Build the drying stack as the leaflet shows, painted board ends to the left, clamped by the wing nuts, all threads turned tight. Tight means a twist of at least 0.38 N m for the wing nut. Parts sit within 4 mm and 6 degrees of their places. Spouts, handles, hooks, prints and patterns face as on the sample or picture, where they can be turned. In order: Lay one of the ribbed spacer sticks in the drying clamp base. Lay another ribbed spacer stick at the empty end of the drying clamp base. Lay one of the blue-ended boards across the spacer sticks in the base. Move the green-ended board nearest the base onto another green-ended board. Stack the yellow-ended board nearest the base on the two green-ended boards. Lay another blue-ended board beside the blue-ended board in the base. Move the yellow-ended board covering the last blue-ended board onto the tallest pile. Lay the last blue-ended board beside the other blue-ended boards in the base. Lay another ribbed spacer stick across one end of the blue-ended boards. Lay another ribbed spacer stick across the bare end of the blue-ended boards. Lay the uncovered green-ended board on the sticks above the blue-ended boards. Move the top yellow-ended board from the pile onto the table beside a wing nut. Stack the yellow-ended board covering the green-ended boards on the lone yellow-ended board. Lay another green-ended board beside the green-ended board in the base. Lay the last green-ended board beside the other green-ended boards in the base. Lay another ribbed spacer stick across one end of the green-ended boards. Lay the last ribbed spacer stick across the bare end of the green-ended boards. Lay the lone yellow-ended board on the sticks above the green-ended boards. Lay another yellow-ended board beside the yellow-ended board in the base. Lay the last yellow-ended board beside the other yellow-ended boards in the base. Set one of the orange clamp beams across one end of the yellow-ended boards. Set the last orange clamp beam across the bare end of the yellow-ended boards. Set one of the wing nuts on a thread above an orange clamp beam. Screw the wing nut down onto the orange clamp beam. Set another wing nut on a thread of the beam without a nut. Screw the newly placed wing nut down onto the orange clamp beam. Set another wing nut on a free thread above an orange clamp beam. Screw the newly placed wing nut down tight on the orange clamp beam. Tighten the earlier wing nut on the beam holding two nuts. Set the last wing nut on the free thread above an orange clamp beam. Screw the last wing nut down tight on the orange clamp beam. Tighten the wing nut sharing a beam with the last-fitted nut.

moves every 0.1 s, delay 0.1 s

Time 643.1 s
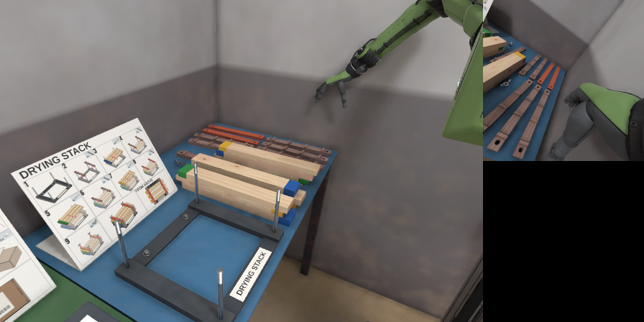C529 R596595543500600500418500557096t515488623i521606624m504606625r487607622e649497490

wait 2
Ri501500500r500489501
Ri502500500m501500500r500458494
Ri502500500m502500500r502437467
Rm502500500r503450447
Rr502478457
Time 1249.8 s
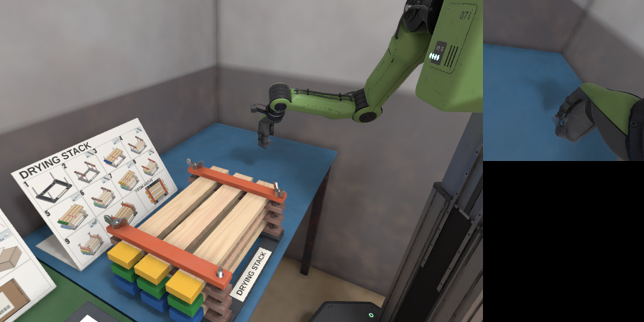C529 R521618492498600492485508599015t515532625i524560626m506563625r490542556e602576476

R459478496502482501500
R460477495502481501500
R462477493503481501500
R464477492503481501500
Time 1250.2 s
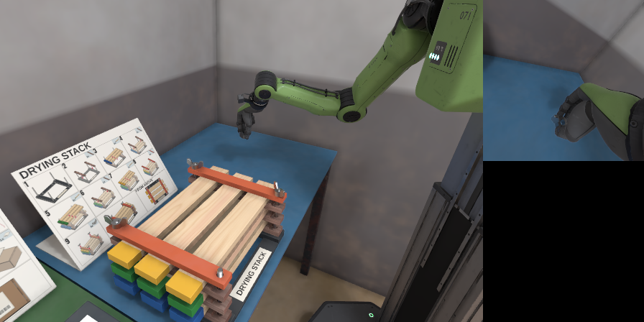C529 R506610491500600494462506592015t515532625i524560626m506563625r490542556e589575474

R465478491504482501500
R467480490504482501500
R470483489504482501500
R477489490503486501500
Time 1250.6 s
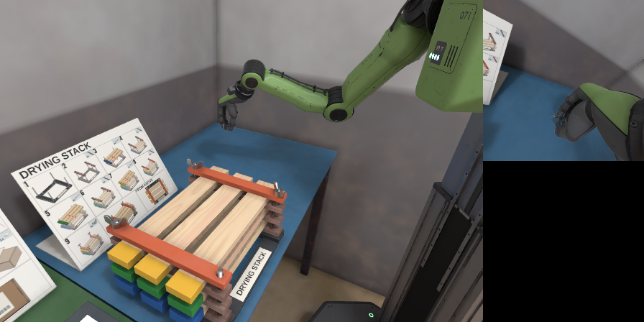C529 R489599487500600499435500576015t515532625i524560626m506563625r490542556e578573470

R487496493502491500500
R495500497501496500500
hold
R500500499
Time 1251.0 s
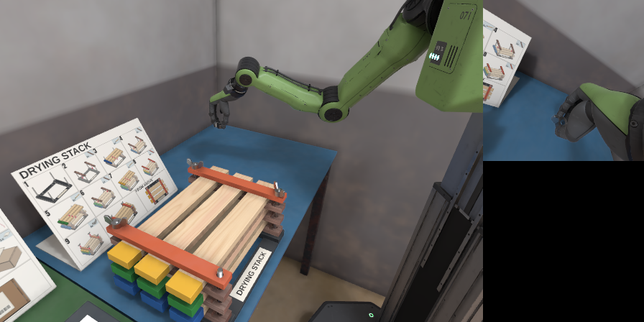C529 R483598485500600502427498568015t515532625i524560626m506563625r490542556e573572467

hold
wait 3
R501500499
hold
hold
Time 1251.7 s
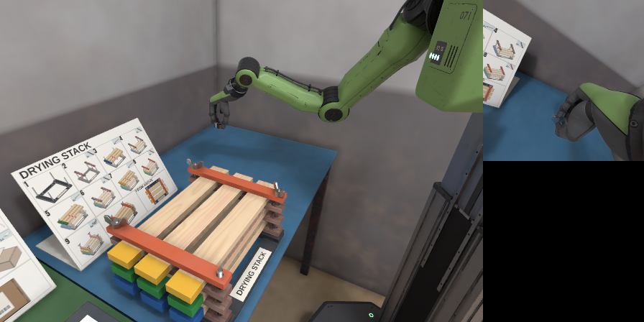C529 R484598485499600502427498568015t515532625i524560626m506563625r490542556e573572467

R500500500
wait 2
B499500505
Rt502511497i498493498r499501500 B497500514
B494500526
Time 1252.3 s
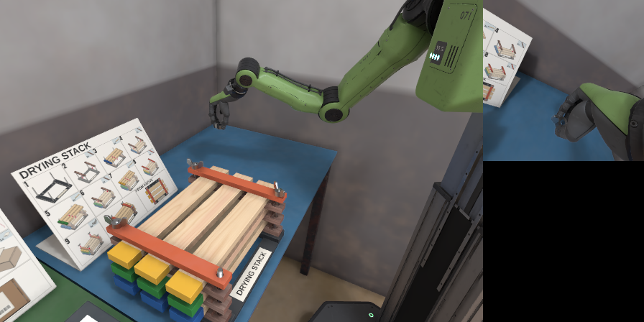C529 R483598484499600502426498567015t515532625i524560626m506563625r490542556e573573467

R500499498 B492500536
B490500545
B488499553
B487499560
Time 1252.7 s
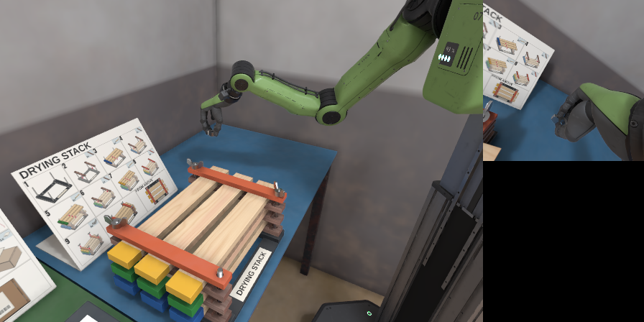C529 R477598467499600502419498559015t516531625i523560626m506562625r489543556e569573462

R500499499 B485499566
R500499499500499500500 B484499572
B483499577
B482499580
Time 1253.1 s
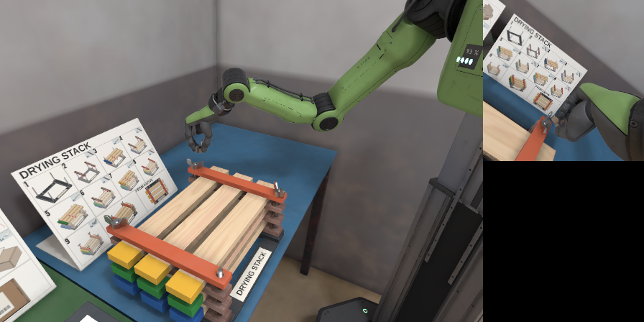C529 R470598436499600502409498541015t516531625i523560626m506562625r489543556e562573450

R500500499 B481498582
B482498583
B482498581
Rt500511497 B482498578
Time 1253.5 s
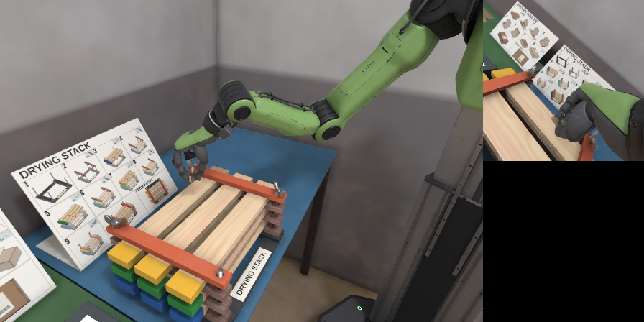C529 R472598398499600501401498517015t516531625i523560626m506562625r489543556e557573434

B483499575
B485499570
B486499564
R500500500 B487499557
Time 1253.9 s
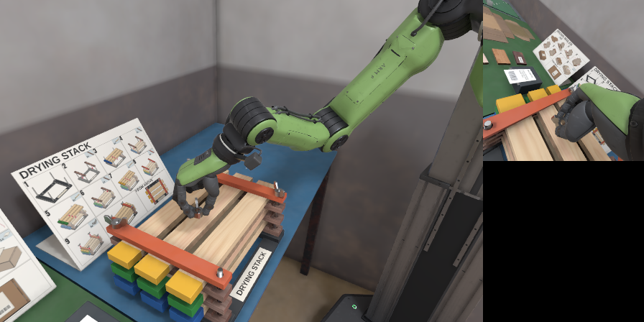C529 R479598368498600501400498498015t515531625i523560626m506562625r489543556e555573418

B488499549
R500500501 B491499541
B493499531
B495499521
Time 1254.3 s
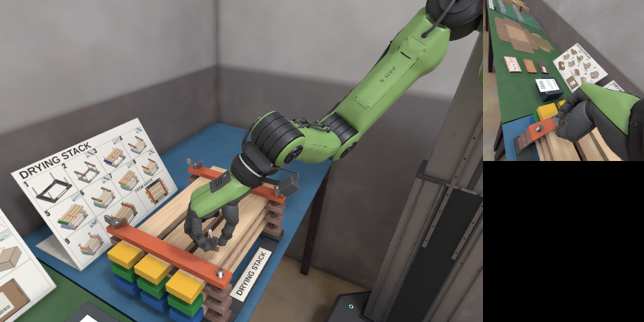C529 R490598345498600501402498481015t515531625i523560626m506562625r489543556e557573407

R499500500 B497499511
R500499501500501500500
R500500501
R500500500
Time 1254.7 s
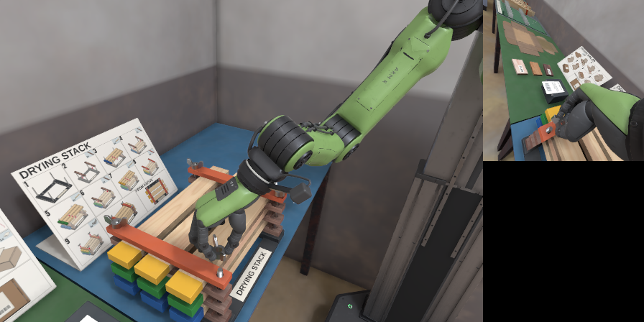C529 R492598342498600501402498479015t515531625i523560626m506562625r489543556e557573405

hold
hold
R501507498499502498500 B500500500
R502515496498504496500
R501518497
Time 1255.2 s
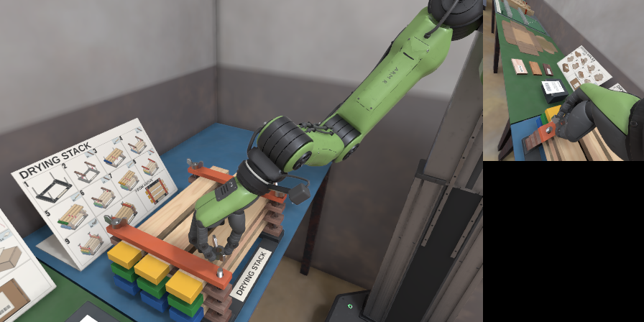C529 R492599341499600500402499480015t515531625i523560626m506562625r489543556e557573405

R500514498499500499500
R501508500
hold
hold
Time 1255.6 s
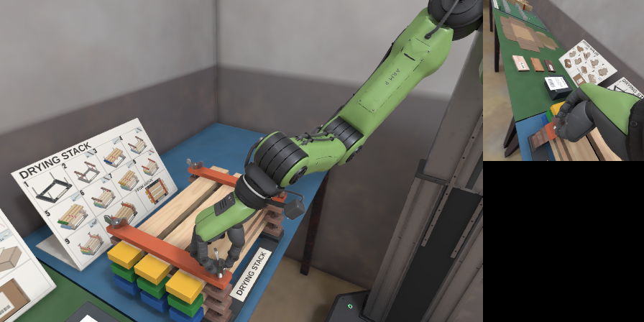C529 R492605340502600499402502482015t515531625i523560626m506562625r489543556e559574404

hold
hold
R500501500
R500502500
R500502500
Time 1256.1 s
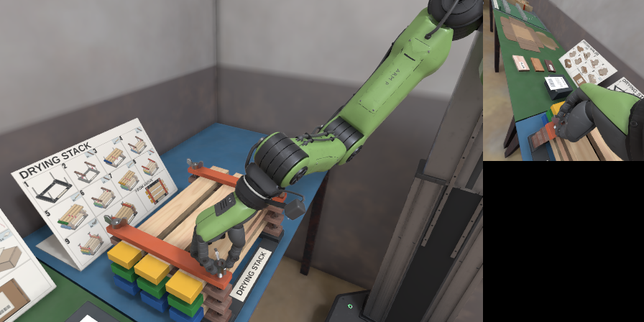C529 R492605340502600499402502482015t515531625i523560626m506562625r489543556e559574404

R500503500
R500503499
R501503499
R500503500
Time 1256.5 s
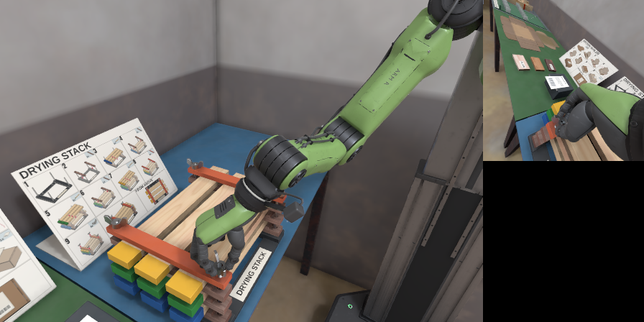C529 R492607340502600499402502482015t515531625i523560626m506562625r489543556e559574404

R500504500
R500503500501499500500
R501503500
R501502500500500500500
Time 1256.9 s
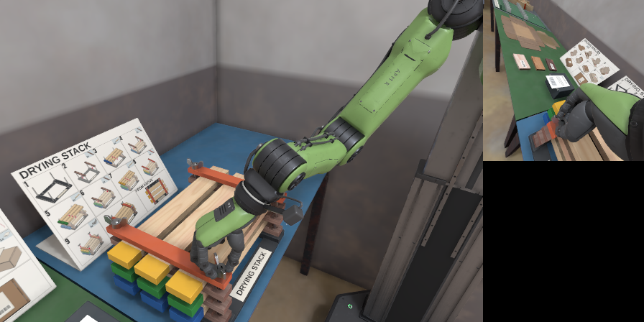C529 R492608340502600499402502481015t515531625i523560626m506562625r489543556e559574404

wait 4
Rt501506499i500497499m500498500
Rt500499500i500499500m500499500
Rt500498500i500502500m500501500
Rt500497500i499503500m500503500
Rt500497500i499504500m500504500
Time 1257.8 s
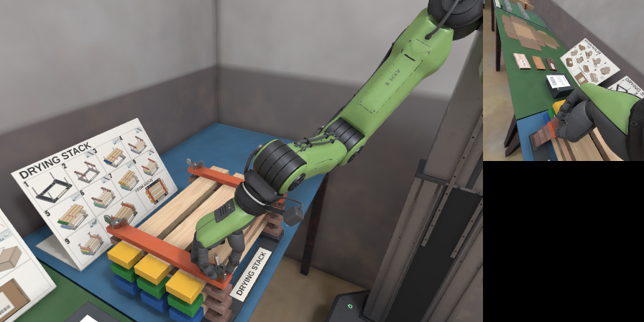C529 R492609340502600499402502481017t515530625i524561626m506563626r489543556e560574404

Rt500493500i500510500m500508500r500499502
Rt500486500i500516500m500515500r500499505
Rt500486500i501516500m500514500
Ri500510499r501499505
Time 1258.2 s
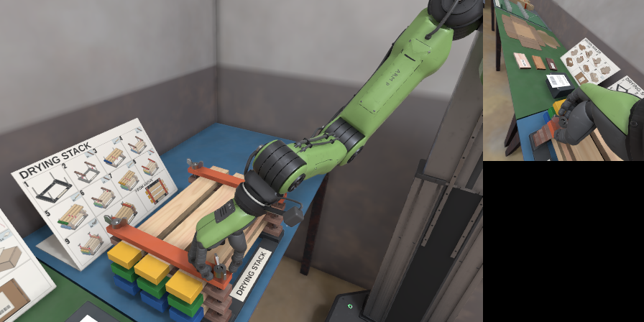C529 R492609340503600499402502481035t515522625i523571626m506572626r489542558e560574404

Rr501499505
Rr500499504
Rr500499503
Ri501500500
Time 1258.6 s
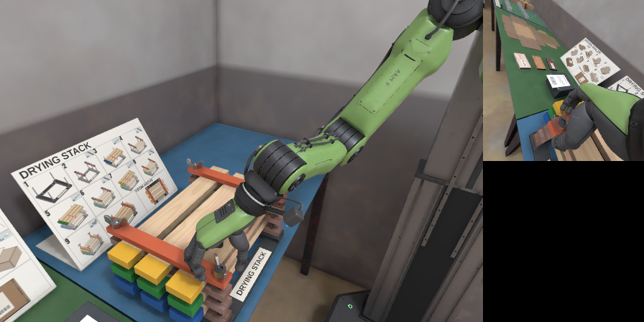C529 R492609340503600499402502481054t514513625i523581625m506582626r490541564e560574404

hold
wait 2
R494499492500497501500
R489498484500494502500
R487498480500494501500
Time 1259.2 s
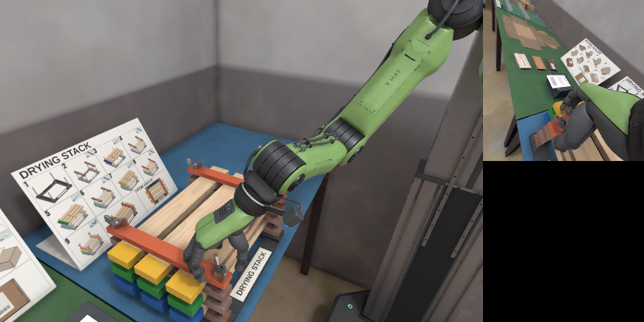C529 R491609339502600499402502479054t514512625i524581625m506582626r490540566e559574403

R486500481500496500500
R480500488500499500500
R474500498500502501500
R474499513500506501500t501503499
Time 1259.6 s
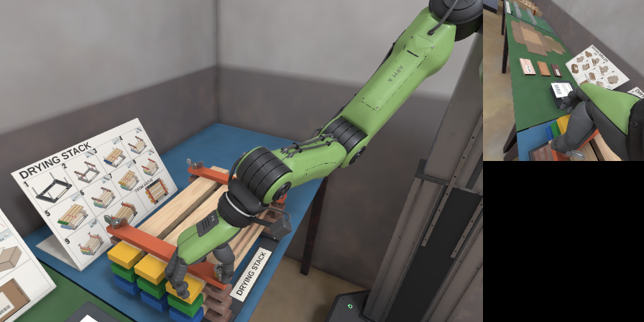C529 R485609332501600499404501474057t514510625i524581625m506582626r490540566e556570395

R481500526501509501500t501504499
R496500532501508501500
R510500531501507502500t498503500
R523500520500503501500
